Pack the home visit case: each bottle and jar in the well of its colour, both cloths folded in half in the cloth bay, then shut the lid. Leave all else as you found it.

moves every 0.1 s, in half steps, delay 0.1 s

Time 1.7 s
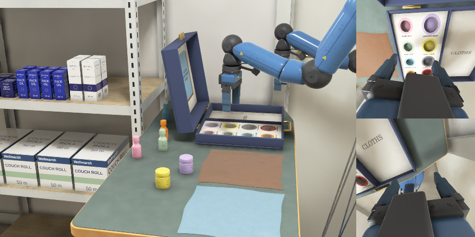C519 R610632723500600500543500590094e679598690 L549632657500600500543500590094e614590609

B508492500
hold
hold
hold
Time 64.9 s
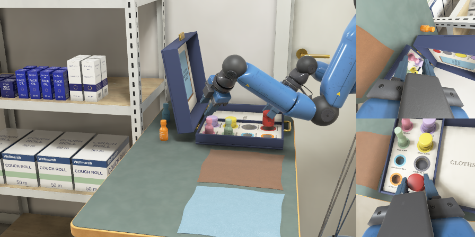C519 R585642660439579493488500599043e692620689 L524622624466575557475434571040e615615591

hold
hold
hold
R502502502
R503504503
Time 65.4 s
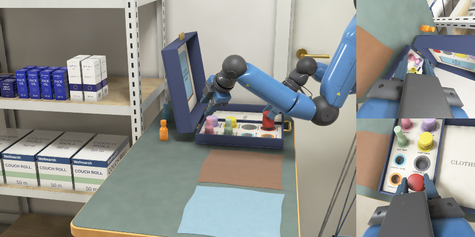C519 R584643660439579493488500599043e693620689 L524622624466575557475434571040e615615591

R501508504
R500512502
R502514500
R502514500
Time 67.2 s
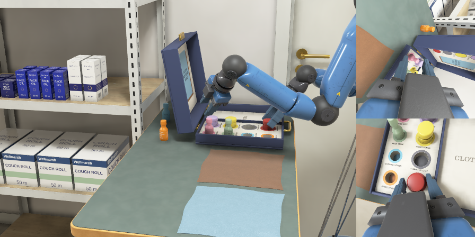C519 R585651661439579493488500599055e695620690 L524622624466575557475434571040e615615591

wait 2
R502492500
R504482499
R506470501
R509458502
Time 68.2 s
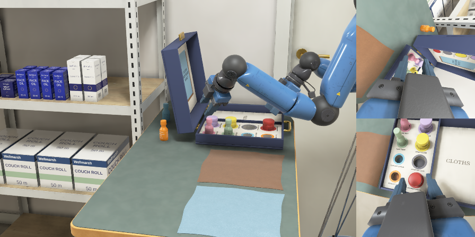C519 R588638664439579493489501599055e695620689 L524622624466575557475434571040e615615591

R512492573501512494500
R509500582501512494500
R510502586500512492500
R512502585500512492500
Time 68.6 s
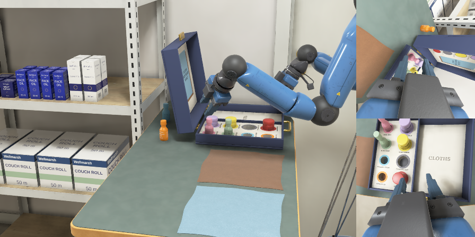C519 R591636680443582497497502600055e697620689 L524622624466575557475434571040e615615591

R512502583501512494500
R512502583501512494500
R512500583500512492500
R512500585500512492500
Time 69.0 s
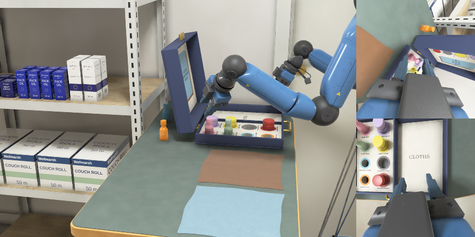C519 R594637699448585502506502600055e697620688 L524622624466575557475434571040e615615591

R510502586500512492500
R510502584500512492500
R511500581501512494500
R511500581503512493500
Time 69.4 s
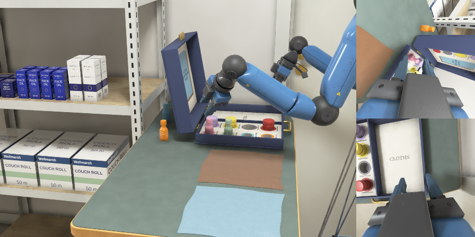C519 R596637718453588505515502599055e691620689 L524622624466575557475434571040e615615591

R511500578501510494500
R509500572501510494500
R509500561501510494500
R508502547501506494500
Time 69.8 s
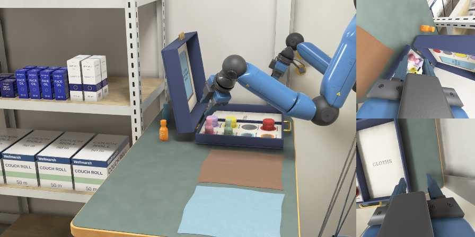C519 R599637735458590509523501597055e685620692 L524622624466575557475434571040e615615591

R505500534502504498500
R502498520502504498500
hold
R500500502500500500500
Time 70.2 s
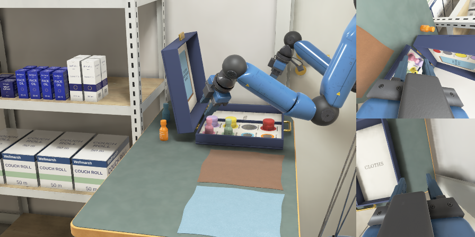C519 R600637742461591511526500597055e682619695 L524622624466575557475434571040e615615591

hold
hold
hold
R505500503 L501500504 B500501501
R510500506500502500500 L504500509500502500500 B501503503
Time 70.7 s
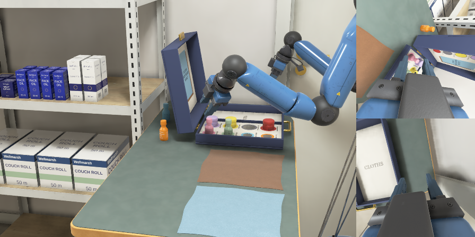C519 R600637742461591510526500597055e682619695 L524622624466575557475434571040e615615591

R514498509 L508500517 B502505505
R517498515500502500500 L507500521500502500500 B502506506
R523500520500504500500 L508500527500504500500 B503507507
R527500523500504500500 L513500534500504500500 B504508509
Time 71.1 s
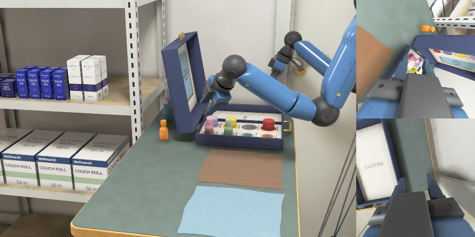C519 R600637742461591510526500597055e681620693 L524622624466575557475434571040e615615590

R533498528500504500500 L517500539500504500500 B504510511
R537500531500506500500 L517500543500506500500 B504511513
R542500532502506500500 L518498545500506500500 B505512513
R544498534502506500500 L520498547502506500500 B506513514
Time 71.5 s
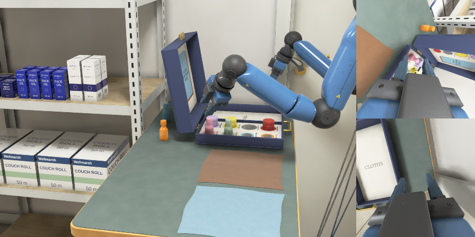C519 R601637742460591510526501597055e678620689 L524622625466575557475435571040e614616587

R544498535500506500500 L522500553502506500500 B506513515
R545500537500506500500 L522500555500506500500 B506514516
R548502541500506498500 L522500557500506500500 B506514516
R550500540500506498500 L522500557500506500500 B506515516
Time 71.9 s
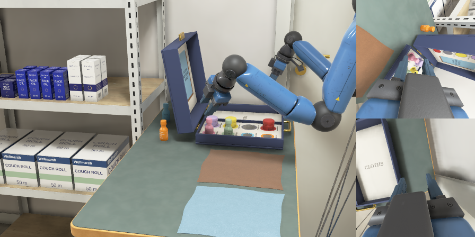C519 R600637742460591510526500597055e673620684 L524622624466575557475434571040e614616582

R549498539500508500500 L522498557500506500500 B506514516
R549500539500508500500 L522498555500506500500 B507514516
R547500537502506500500 L522500553500508500500 B506514515
R543500538502506500500 L522500553502508500500 B506514515
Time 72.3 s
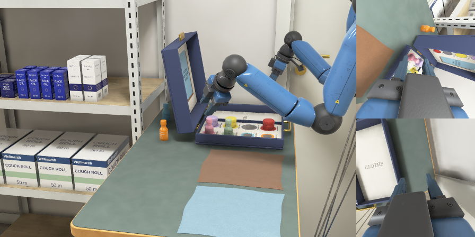C519 R600637742460591510526501597055e666620679 L524622624466575556474435571040e613617577

R542500534500506500500 L521498549502506500500 B505512514
R539498530500504500500 L517498543500504500500 B505511513
R535500529500504500500 L517498541500504500500 B505511511
R531500528500504500500 L516498537500504500500 B504510510
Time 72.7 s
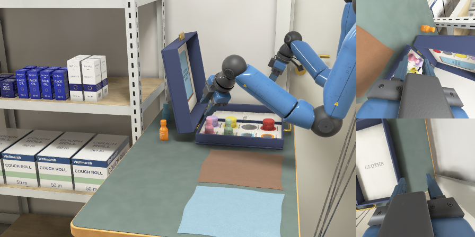C519 R600637741460591510526500597055e660620674 L524622624466575557474434571040e611617572

R525500521500504498500 L513500530500504500500 B503508509
R522500516500504498500 L509500525 B503506508
R517500515 L508500519500502500500 B503505506
R512500510 L505498513500502500500 B501503503
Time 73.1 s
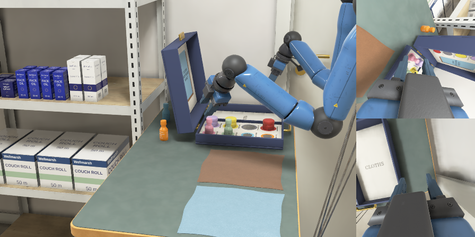C519 R600637741461591510526500597055e655620672 L524622624466575557474434571040e610617569

R507500505 L502498508 B500501501
L503498503
hold
hold
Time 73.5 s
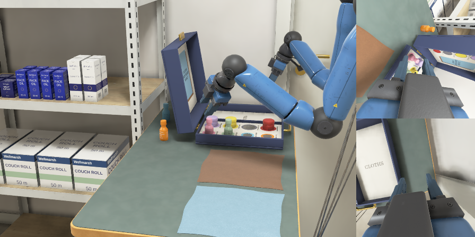C519 R600637741461591510525500597055e655620672 L524622624466575557474434571040e610617568

hold
hold
L498498500502500498540
L498496500503500495540
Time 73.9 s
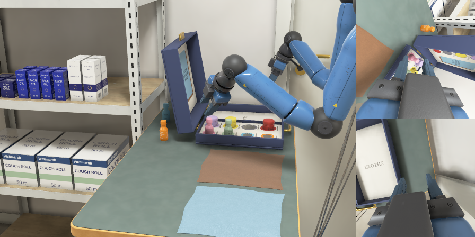C519 R600637741461591510525500597055e655620672 L524622624466575557474434571040e610617568

L496492501505498493540
L492488502508498488540
L488486503511498483540
L486484503512496479537
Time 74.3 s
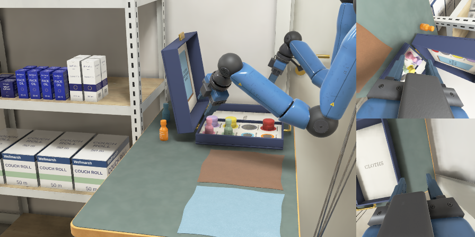C519 R600637741461591510525500597055e655620672 L523620625471574560468433567064e607616569

L486482503513496477500
L484478503515496474500
L482476504515494472500
L481476506516494472500
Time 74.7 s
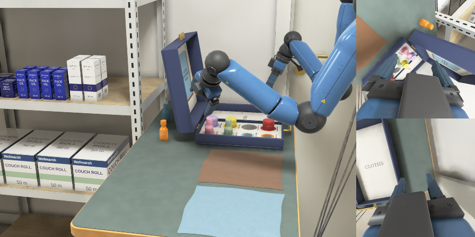C519 R600637741461591510525500597055e655620672 L519616625483572567453434559094e598613569

L480474504518496471500
L480472504518496471500
L478474505516494472500
L481474506516494470500
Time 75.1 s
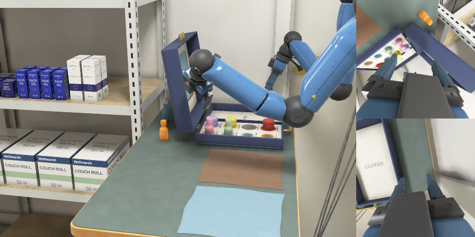C519 R600637741461591510525500597055e655620672 L515610627496565576437439548094e589608569

L481474506518494470500
L479474507518494471500
L479474509518496471500
L482476510516496470500
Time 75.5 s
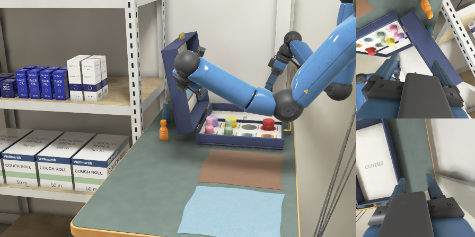C519 R600637741461591510525500597055e655620672 L510604628507554584422451538094e581603568

L482476510516496470500
L482476510516496470500
L480478510516496470500
L480478512516496470500
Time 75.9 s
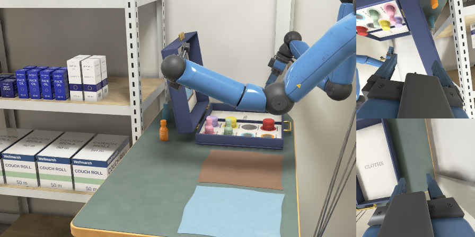C519 R600637741461591510525500597055e655620672 L506599631516541590411467531094e574597568

L480478512516496470500
L480478512514498470500
L480478512514498470500
L480478512516496470500
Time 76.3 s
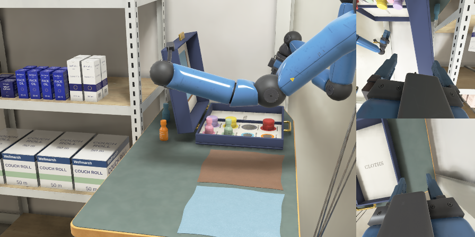C519 R600637741461591510525500597055e655620672 L501594634522526594405486526094e568592569

L482478512514496470500
L482480510513496473500
L484482510513496477500
L486484509512498479500
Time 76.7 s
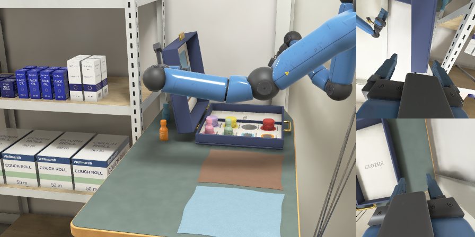C519 R600637741461591510525500597055e655620672 L497590636523510597403505523094e563586569

L487486507508498482500
L489490504507498486500
L493492504504498491500
L497494503503500495500
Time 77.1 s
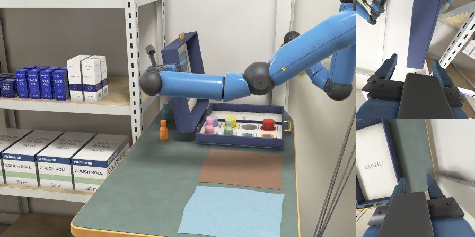C519 R600637741461591510525500597055e655620672 L494587638523501597404516522094e560582570

L500498500502500498500
hold
L500500500
hold
L500500502500500500497
L502500508
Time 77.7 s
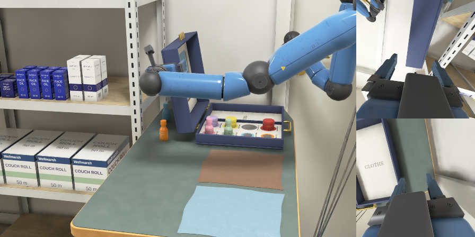C519 R600637741461591510525500597055e655620672 L494587638522500597404518522094e560582570

L501498516
L503498524
L503500532500498500497
L506500536
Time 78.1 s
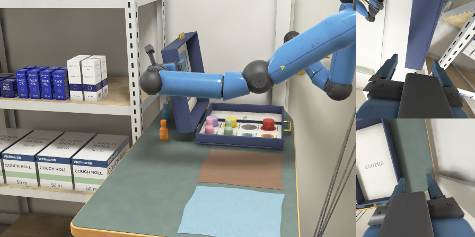C519 R600637741461591510525500597055e655620672 L494587641522500597404518522091e560582572

L506500536500500500497
L505500534
L507498533500500500497
L508498527
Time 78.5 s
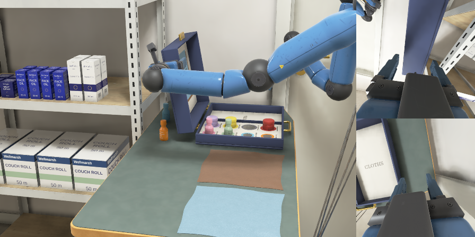C519 R600637741461591510525500597055e655620672 L495587649522500598404518522085e560581576

L504500520
hold
hold
hold
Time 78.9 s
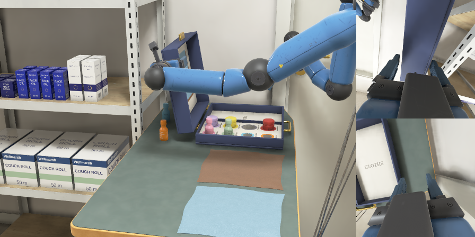C519 R600637741461591510525500597055e655620672 L496587654522500598404518522082e561582578

L502500500500500500497
L502498500500500502500
L506498499501500504500
L514496497501500506500
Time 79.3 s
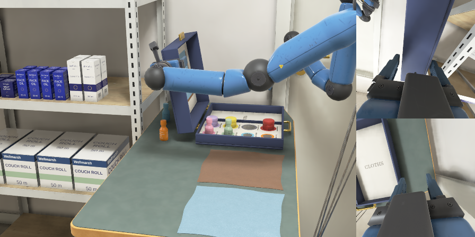C519 R600637741461591510525500597055e655620672 L497587654522500598404517522082e561582578

L523494495502500510497
L531490493503500514500
L537490492503500514497
L539490492503500516500
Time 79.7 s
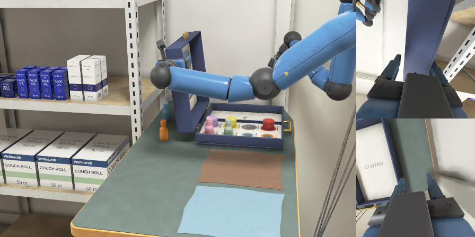C519 R600637741461591510525500597055e655620672 L502586652522500598403508521073e566588577

L541494491503500516497
L539494492503500516500
L539496492503500516497
L539498492503502516500
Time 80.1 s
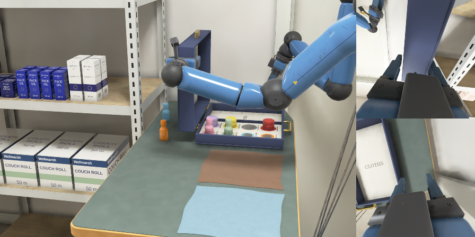C519 R600637741461591510525500597055e655620672 L510584651521500598402496521068e574596575

L537498492503502516500
L533500493505500513500
L525500495504500509500
L518500496501500506500
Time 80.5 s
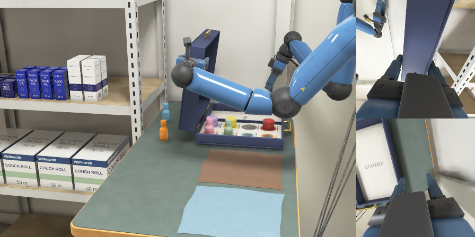C519 R600637741461591510525500597055e655620672 L518584649521500598403485521068e580602573

L508498498501500504500
L502498500
hold
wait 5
L502500500500502502500
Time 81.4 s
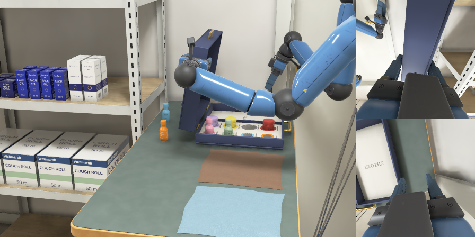C519 R600637741461591510525500597055e655620672 L519584649521500598404482521068e582603573

L506500499
L516500497499500506500
L523500495500500510500
L531502493503500512500
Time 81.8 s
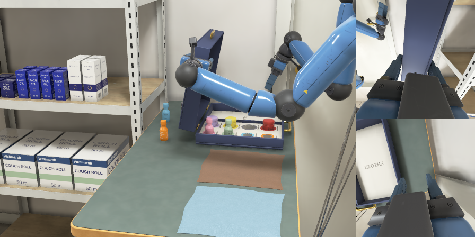C519 R600637741461591510525500597055e655620672 L521584648522501598405479521068e583604573

L537504492503500514500
L541506491504502518500
L545508490504502520500
L547512490504500520500
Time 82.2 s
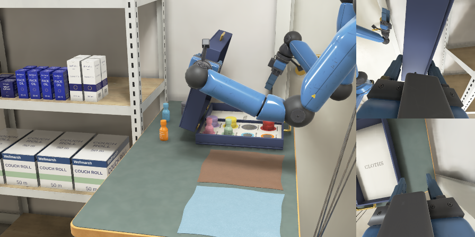C519 R600637741461591510525500597055e655620672 L530585646522500598408467521068e590608571

L549514490505500522500
L551516489505500522500
L551518489505502522500
L551522489505502523500
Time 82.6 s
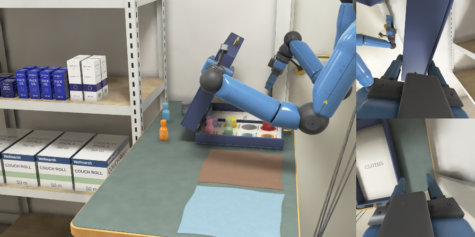C519 R600637741461591510525500597055e655620672 L541589644522501598415452519068e600613569

L549524490505500523500
L547526490505500522500
L545526490505502522500
L545528490505502523500
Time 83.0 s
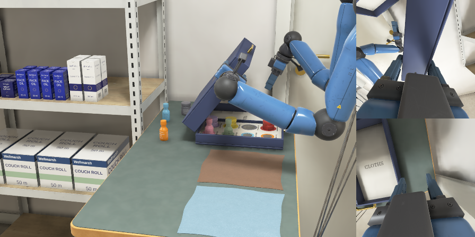C519 R600637741461591510525500597055e655620672 L551594641522501598425437517068e611617566

L545532490505500523500
L541534491505500522500
L541536491505500522500
L539538492505500522500
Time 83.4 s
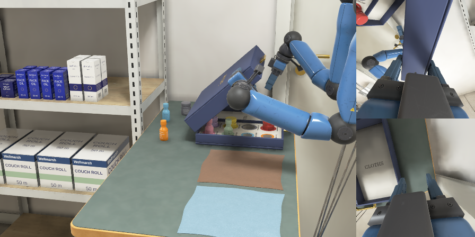C519 R600637741461591510525500597055e655620672 L561602639522501598437424514068e622619563

L537540492505502522500
L535540492505502523500
L533542493505500523500
L529544494505500522500
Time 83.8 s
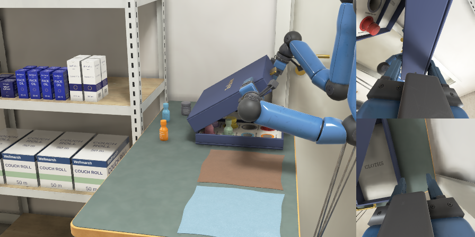C519 R600637741461591510525500597055e655620672 L569611637522500598452413511068e632620561

L527546494505500522500
L527546494505500522500
L523544495505500522500
L522544495505502522500
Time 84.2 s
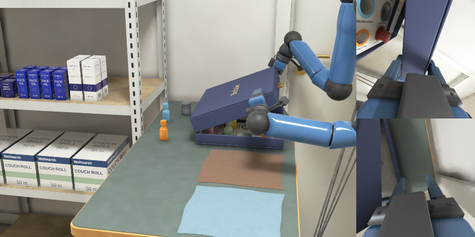C519 R600637741461591510525500597055e655620672 L575621636522500598467406507068e639620559

L518542496504502520500
L514538497504500518500
L512534499503500516500
L510528500501500512500
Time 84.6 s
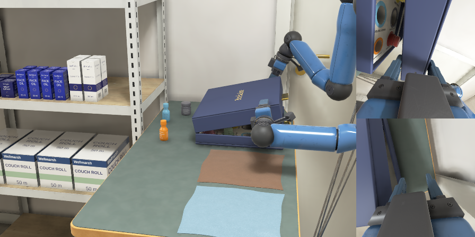C519 R600637741461591510525500597055e655620672 L579630635522500598481402504068e643620558

L508522500500500510500
L504514501501500506500
L502508500
L502502500500500502500
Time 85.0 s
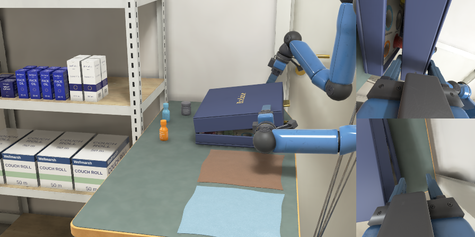C519 R600637741461591510525500597055e655620672 L580635634522500598488401503068e644620558

L500500502
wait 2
R494498501500500500505
R486498503
R475496505
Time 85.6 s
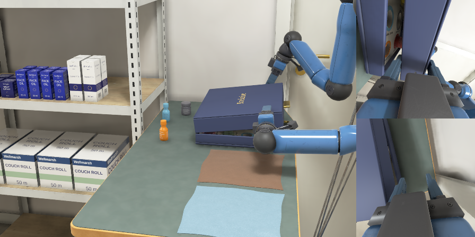C519 R600637741461591510525500597055e654620672 L580635634522501598488401503068e644620558

R465492510500502498500
R453490512
R443490512500502498500
R437488513500502498500
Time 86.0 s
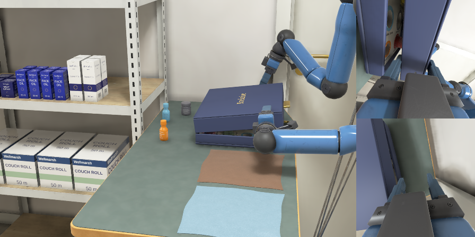C519 R592636743462592510526500597060e651619677 L580635634522501598488401503068e644620558

R432486515500504498500
R428484516499504496500
R425484514
R425486512500502498500
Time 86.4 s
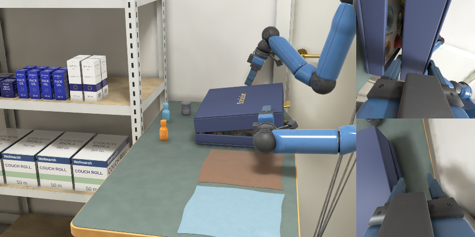C519 R577633746465593510528500596060e642616686 L580635634522501598488401503068e644620558

R426488508500504498500
R425488504500504498500
R426488499499502496500
R427490493499502496500
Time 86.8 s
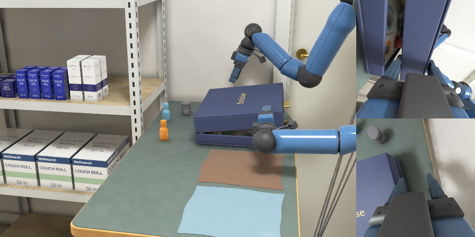C519 R560630749467594511531500595060e630612693 L580635634522501598488401503068e644620558

R426492489497504495500
R427496483497506495500
R428496479499506494500
R429498474499504494500
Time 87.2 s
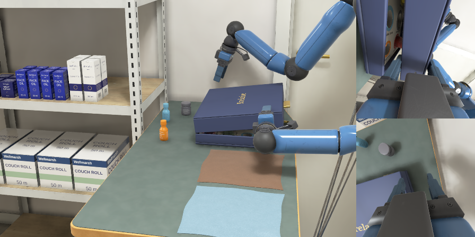C519 R543628746471595510534500594060e618605696 L580635634522501598488401503068e644620558

R430498470497504495500
R430500468497504495500
R430502470499504494500
R439512472499504494500
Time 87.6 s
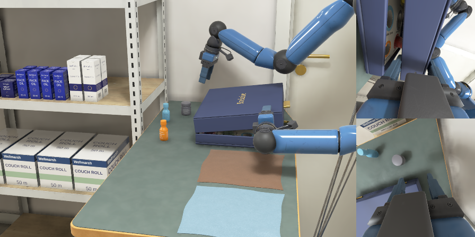C519 R527628740476597509537500593060e606597696 L580635634522501598488401503068e644620558

R449524474497504495500
R460534478497502497500
R469540480499500496500
R478540484499500496500
